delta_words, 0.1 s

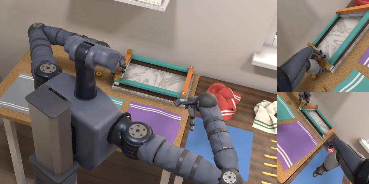R 310 1213 1144, 0 100 0, -4 0 100, 96, tips 15 -12 123, 21 106 124, 4 106 125, -13 107 122, -28 104 102. L 2 1275 1461, 0 100 0, -59 0 -81, 2, tips 2 -35 124, 27 -60 125, 6 -44 70, -10 -42 62, -22 -40 56. Base. Camera 2144, 5 69 72, 100 -8 0

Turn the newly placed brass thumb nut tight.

R right 0 L away 1 open 2t496502500i504499499m500500499r500500500l501500499 B500500500
